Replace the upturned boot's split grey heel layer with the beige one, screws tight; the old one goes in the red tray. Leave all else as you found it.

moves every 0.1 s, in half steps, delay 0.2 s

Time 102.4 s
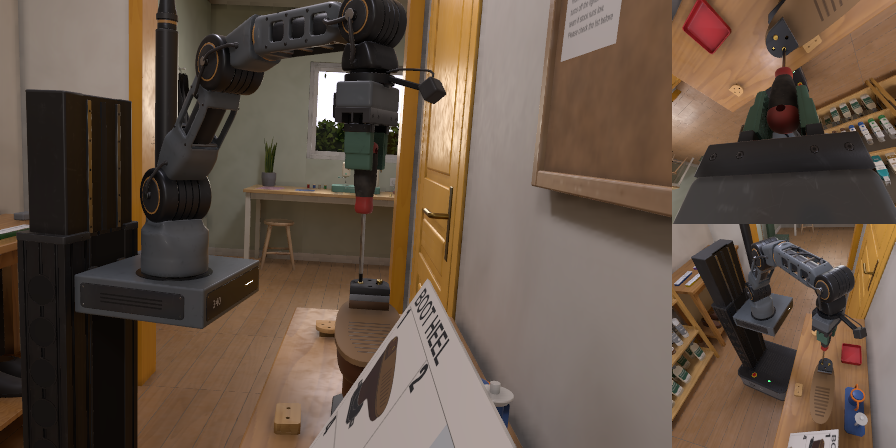C508 R506506444500600501462501408031e445465502

R503504497498394501500
R503504497498396499500
R503504497498396499500
R503504497498394499500
R504504499498394499500
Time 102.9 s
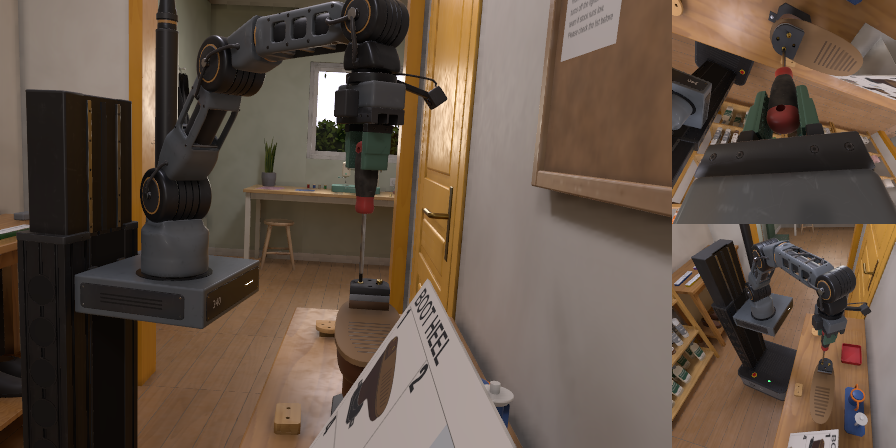C508 R506506443500600501557501418031e446466501

R504504499498394499500
R504504499498394499500
R502504499500394500500
R502504501500402500500
R502504501500438500500
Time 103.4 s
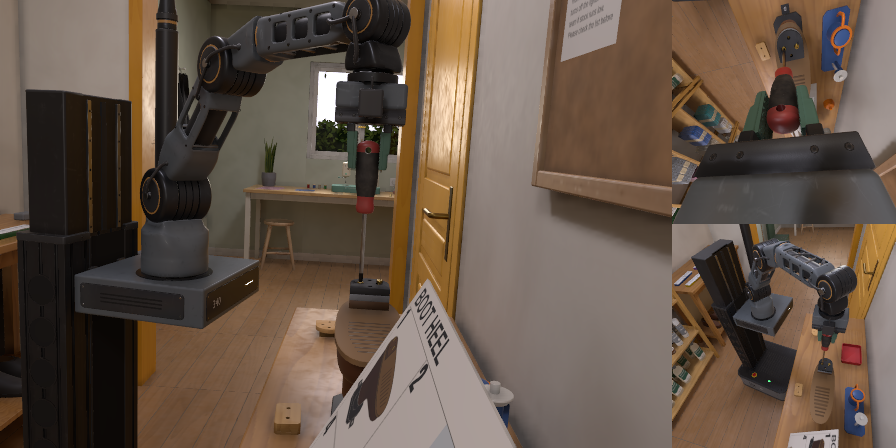C508 R507506443499600500600501504031e446466501

hold
hold
R500504500501498498500
hold
hold
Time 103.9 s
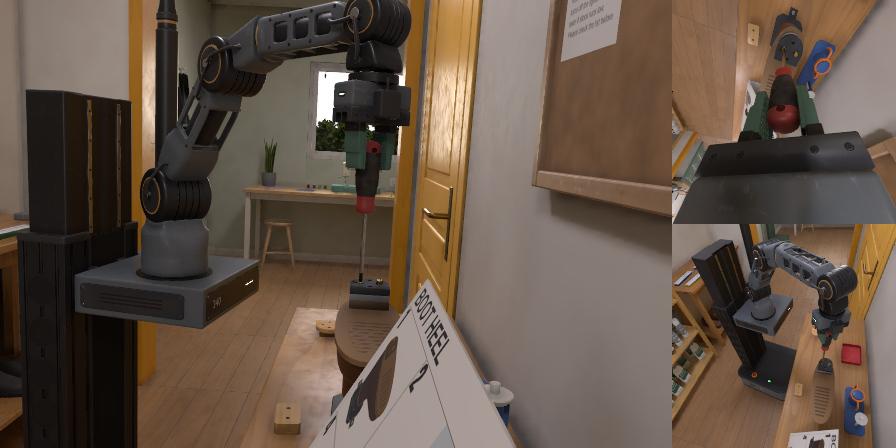C508 R507506443499600500587501548031e446466502

R502498499
R502492499500506500500
R500492500501544498500
R498496499501584498500
R499498498500600500500
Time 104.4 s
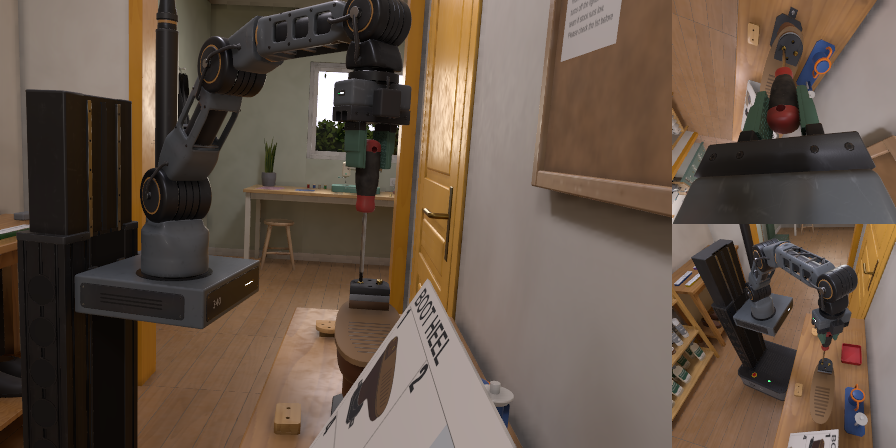C508 R507505443500600500588500547031e446466501

R499500498500602500500
R498500499500604500500
R498500501501604498500
R499500502501602498500
R498498501502604501500
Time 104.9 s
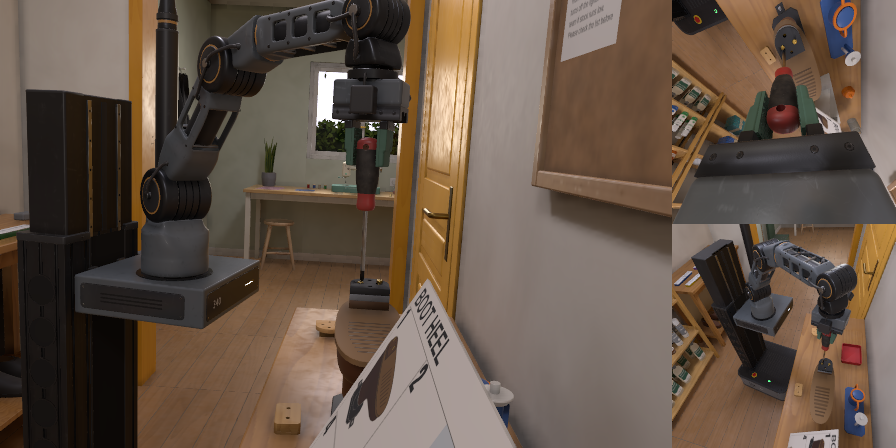C508 R507505443500600500591500459031e446466501

R498498499502604501500
R498500499500604500500
R499500502500604500500
R499500504501604498500
R499500502501602498500
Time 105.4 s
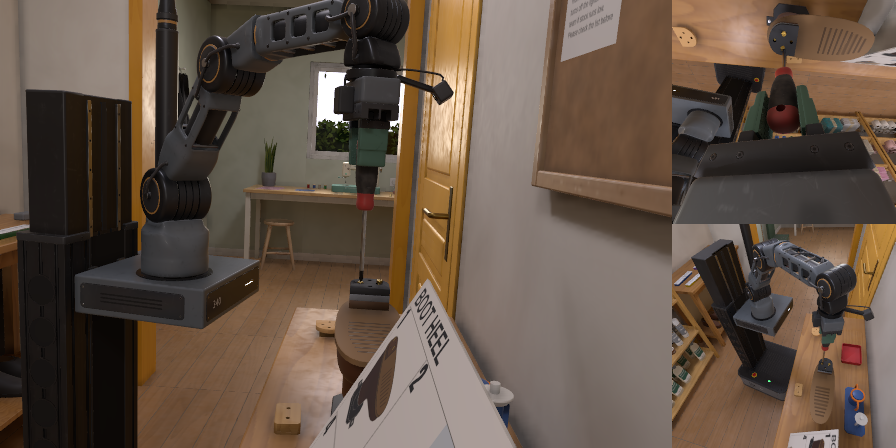C508 R506505443500600500515500401031e446466501

R499498502500602500500
R501498502500604500500
R501500502501604498500
R500500500501604498500
R500500500500604500500
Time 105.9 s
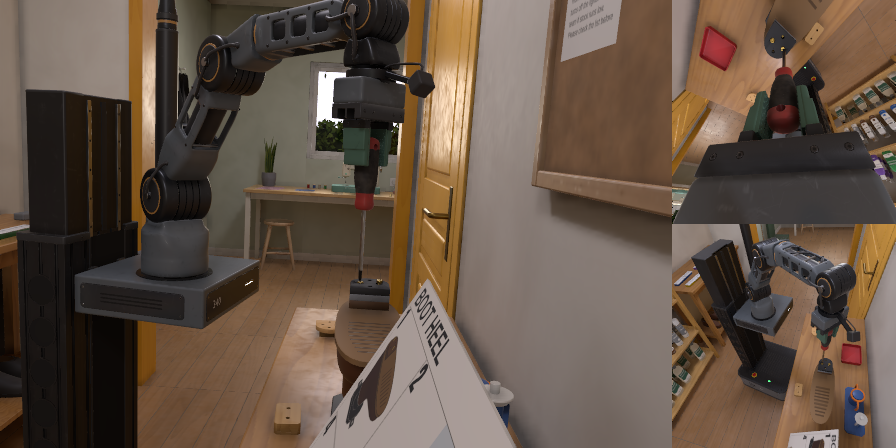C508 R506505444500600500425500434031e446465502

R502500501500604500500
R501498502501602498500
R502498501501604498500
R502500501500604500500
R502500501500604500500
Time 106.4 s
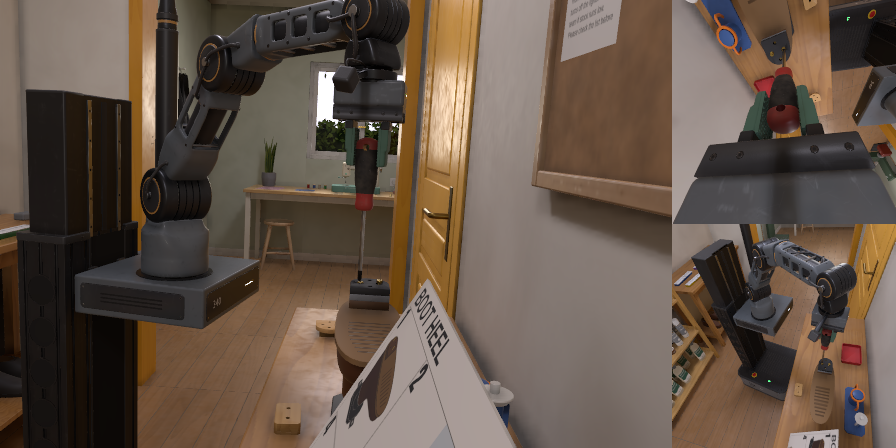C508 R506505444500600500404500528031e446465502

R500500500501596498500
R500506500501558498500
R500512500500512500500
R500508500499458502500
R498504499499416502500
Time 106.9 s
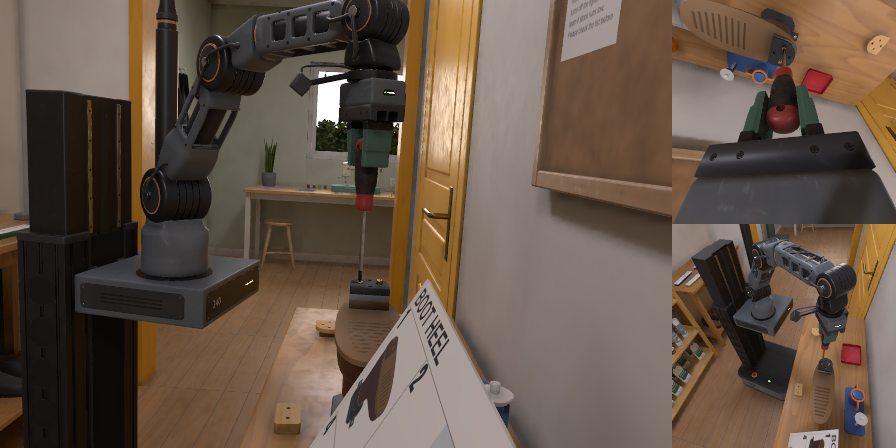C508 R507505444500600500458500591031e446465502

R498504499499398502500
R498504499499394502500
R498504499499394502500
R499504498499394502500
R499504498499396502500
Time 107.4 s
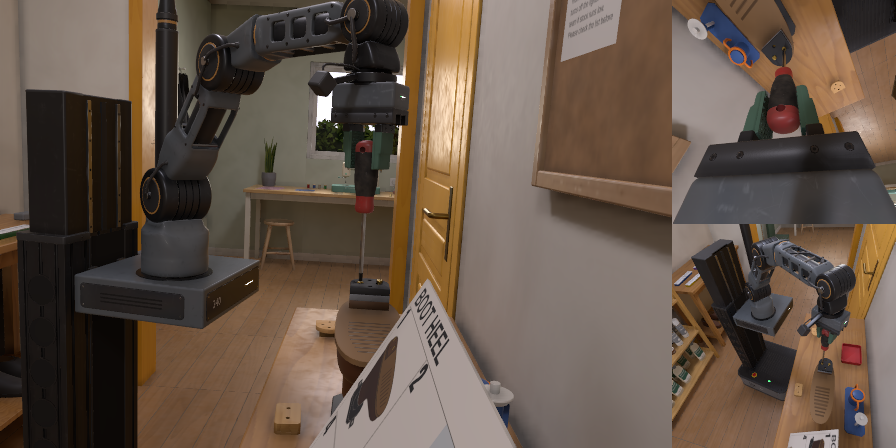C508 R507506444501600500409501541031e445465502

R499504498499394502500
R499504498498394501500
R499504498498396501500
R499504496498394501500
R499504496498394501500
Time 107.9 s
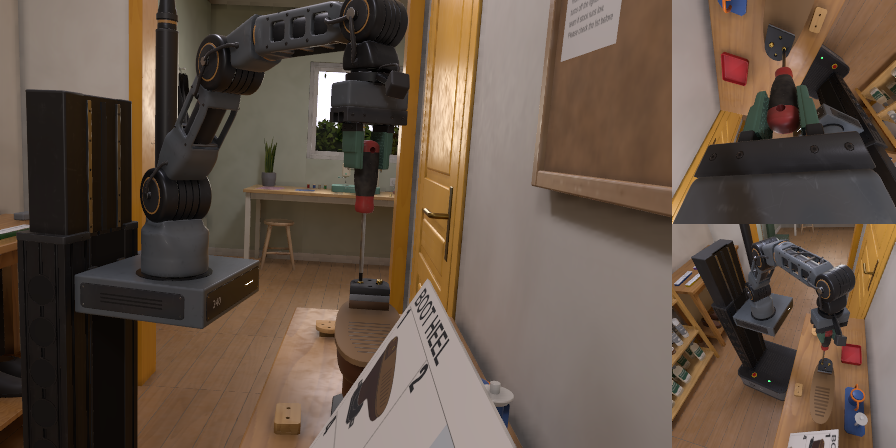C508 R506506444501600500416501445031e445465502

R501504496498394501500
R501504496498394501500
R501504496498394501500
R501504496498394501500
R503504497498396501500
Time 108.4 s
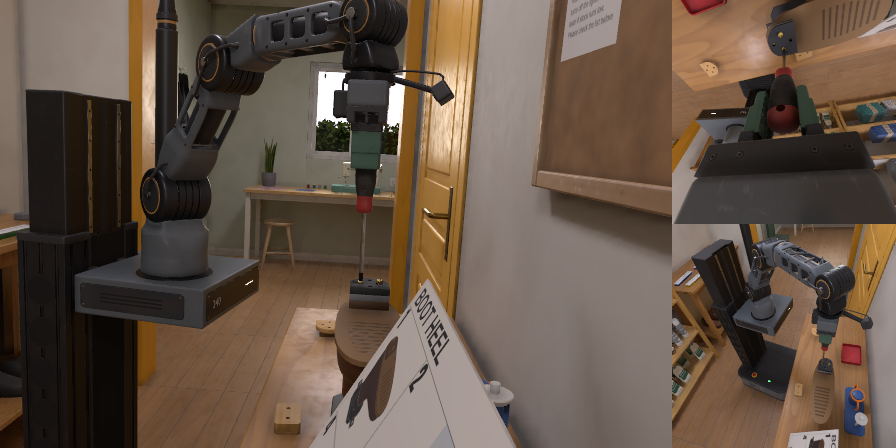C508 R506506444500600501501501400031e446465502

R503504497498394501500
R503504497498394499500
R503504497498394499500
R504504499498394499500
R504504499498394499500
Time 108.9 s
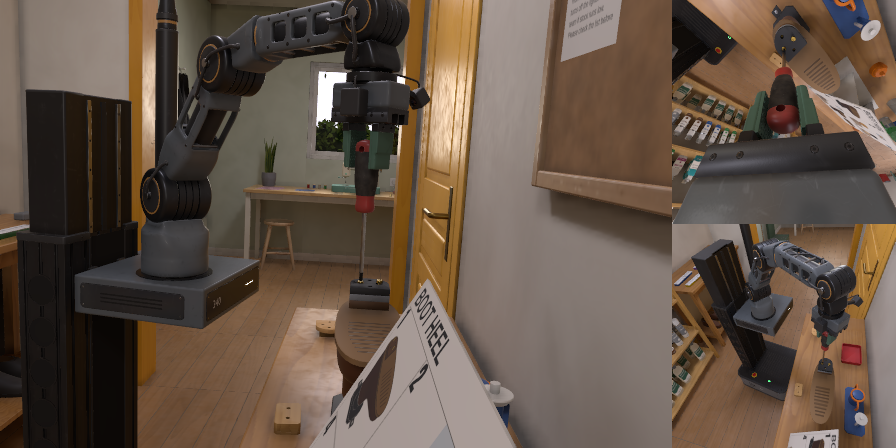C508 R506505443500600500585500447031e446466501

R504504499498394499500
R502504499500402500500
R502504499500440500500
hold
hold
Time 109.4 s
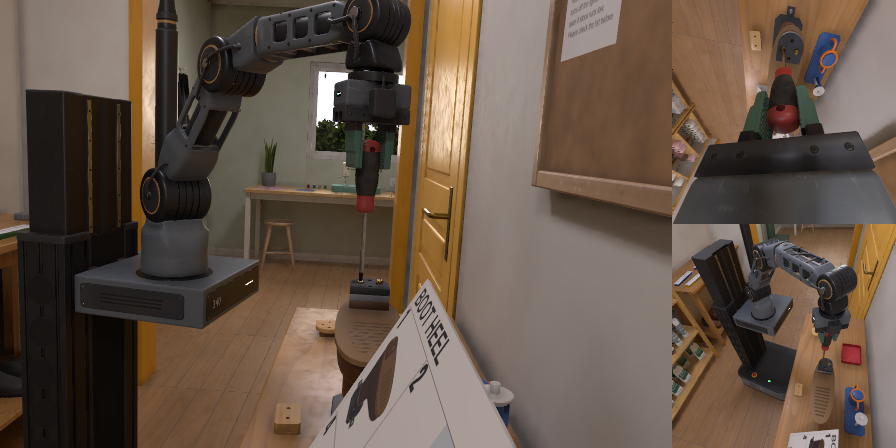C508 R507505443500600500591500541031e446466501

hold
R500498500
R500492500501506498500
R500492500501542498500
R500496500500582500500
R499498498500600500500
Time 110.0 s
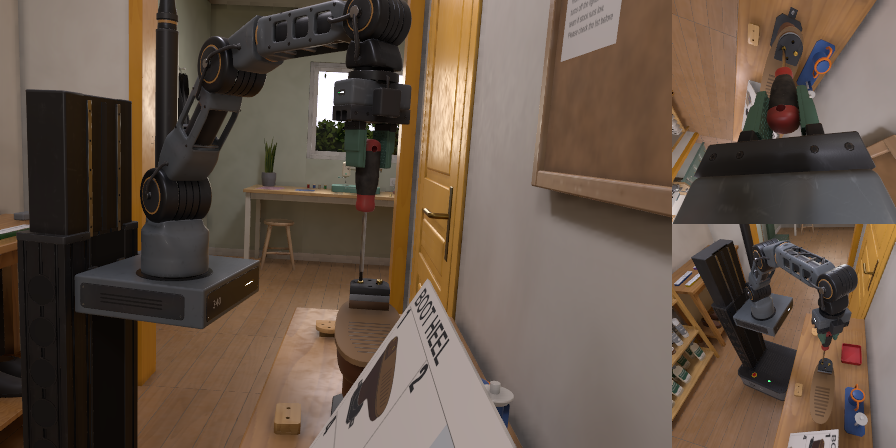C508 R507505443500600500588500547031e446466501

R499500498500602500500
R498500499500604500500
R498500501500604500500
R498500501501604498500
R498498499501604498500
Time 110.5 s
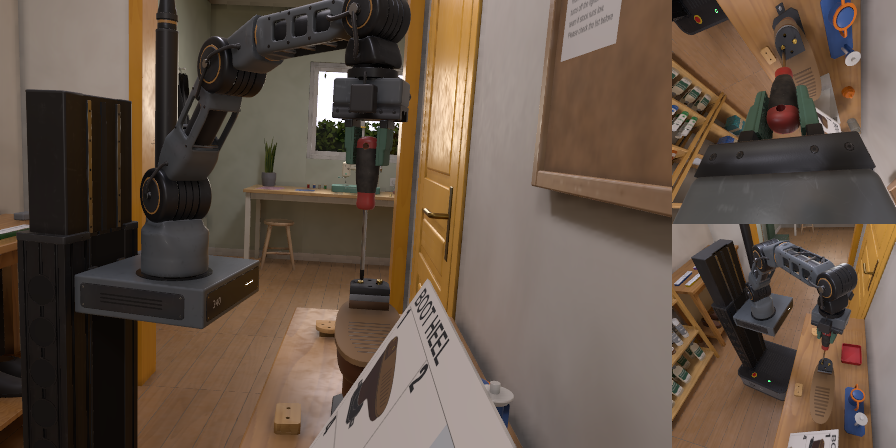C508 R507504443500600500591500459031e446466501

R498498499500604500500
R499500502500602500500
R499500502501602498500
R499500502501602498500
R499500502501604498500
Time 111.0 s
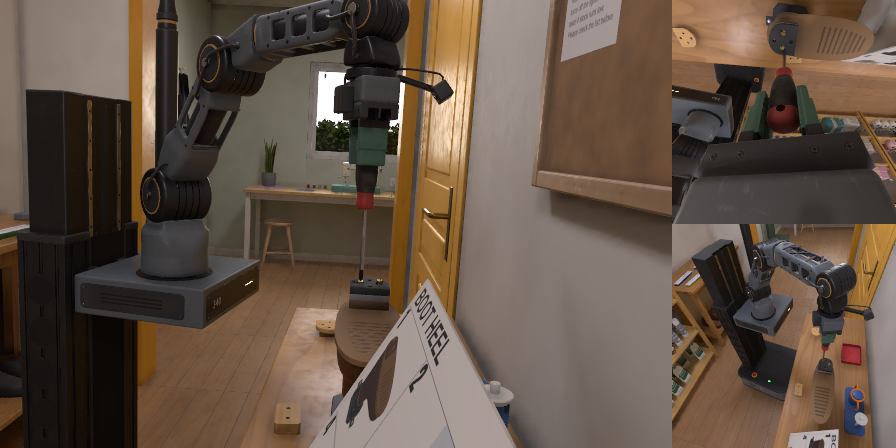C508 R506504443500600500515500401031e446465502

R499498502500604500500
R499498502502604501500
R501500502501602498500
R501500502501604498500
R499498502501604498500
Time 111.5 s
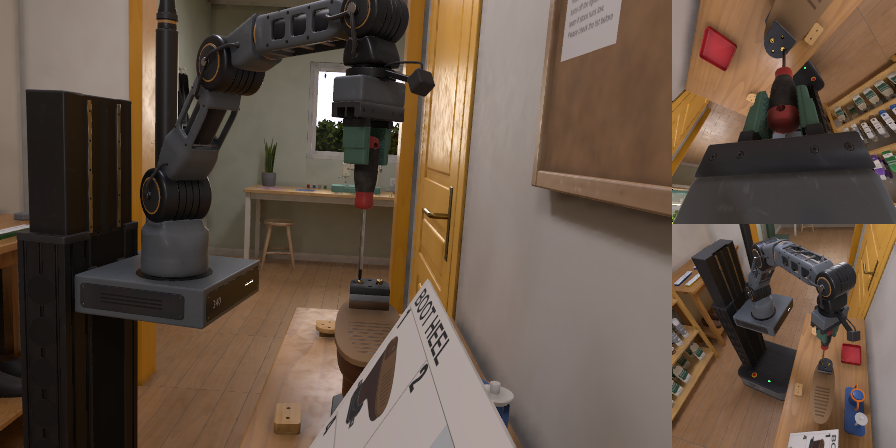C508 R506504444500600500425500434031e446465502

R500500500500602500500
R502500501500604500500
R504500501501604498500
R502500501501604498500
R500500500500604500500
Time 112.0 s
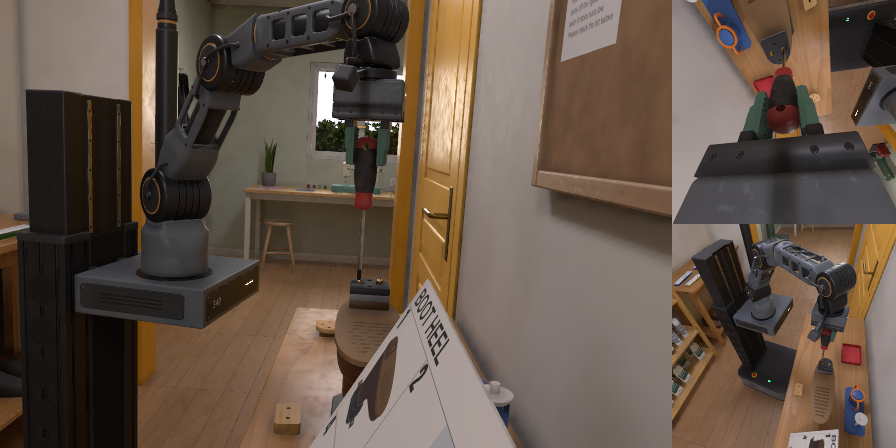C508 R506504444500600500404500527031e446465502

R502500499500596500500
R502506499501560498500
R500510500500512500500
R498506501500458500500
R498504501499416502500
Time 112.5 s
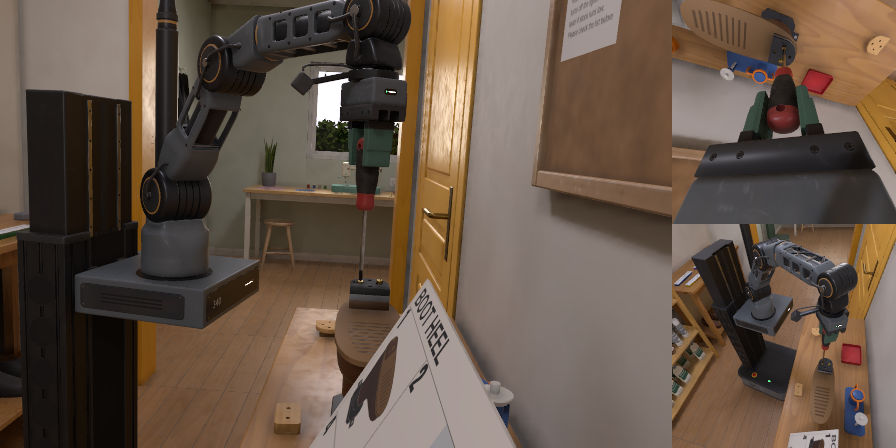C508 R507505444500600500458500591031e446465502

R498504499499398502500
R498504499499396502500
R498504499499396502500
R499504498499394502500
R499504498499394502500
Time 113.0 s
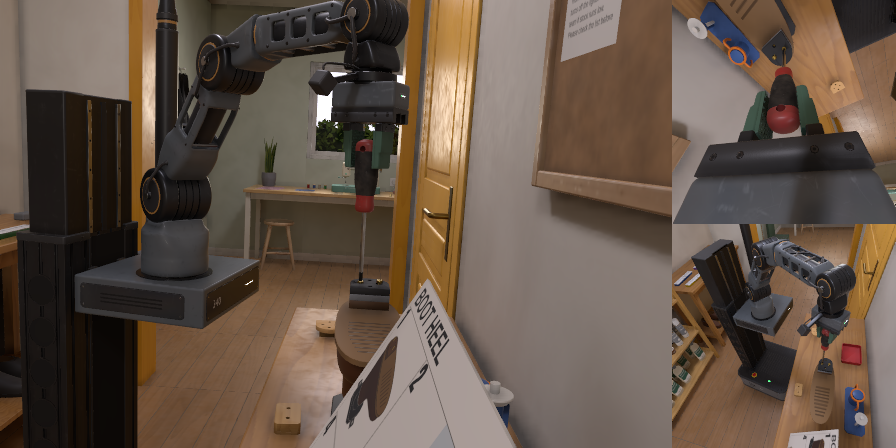C508 R507505444501600500409501541031e445465502

R497504497499394502500
R499504498498396501500
R499504496498394501500
R499504496498394501500
R499504496498394501500
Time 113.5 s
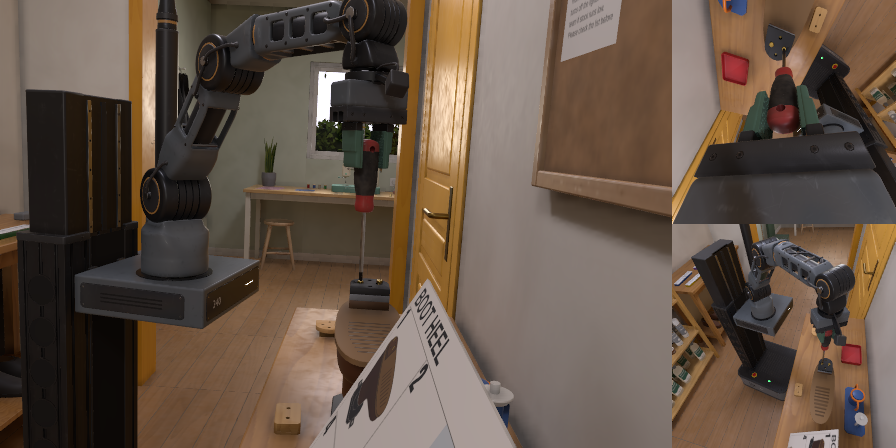C508 R506505444501600501416501445031e445465502

R501504496498394501500
R501504496498394501500
R503504497498396501500
R503504497498394501500
R503504497498394499500
